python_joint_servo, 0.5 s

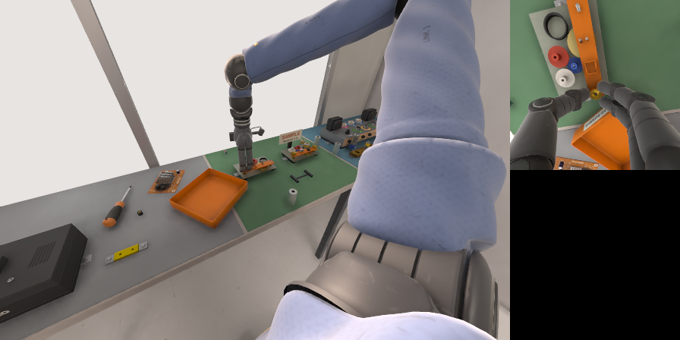R joints -27 131 26 125 -63 24 -4, 599 -410 66, 0 -1 -100, -89 45 0, 13, tips 0 -20 176, 15 13 178, -15 19 177. Torso joints 507. Base. Head -40 37. Camera 120 -63 487, 61 -51 -60, -65 -76 0
arm.servo_j([-0.479, 2.281, 0.461, 2.175, -1.099, 0.416, -0.063])
arm.gripper.move(0.013)
arm.move_thumb(0.000, -0.020, 0.176)
arm.move_index(0.015, 0.013, 0.178)
arm.move_middle(-0.015, 0.019, 0.177)
torso.move(0.507)
base.move(0.000, 0.000, 0.000)
head.move(-0.704, 0.644)

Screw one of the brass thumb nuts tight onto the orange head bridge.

arm.servo_j([-0.457, 2.325, 0.406, 2.177, -1.034, 0.426, -1.024])
arm.gripper.move(0.011)
arm.move_thumb(0.000, -0.021, 0.176)
arm.move_index(0.015, 0.009, 0.177)
head.move(-0.703, 0.644)
